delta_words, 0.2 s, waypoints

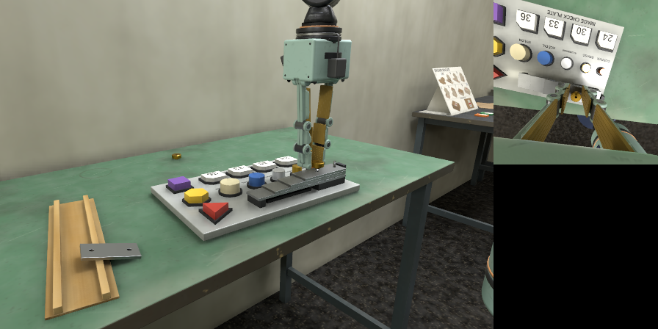R 143 215 731, 0 100 0, 78 0 63, 33. Base. Camera 1153, 0 31 95, 100 0 0

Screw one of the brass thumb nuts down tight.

R right 18 near 22 tipaway 0 close 1 B500500500
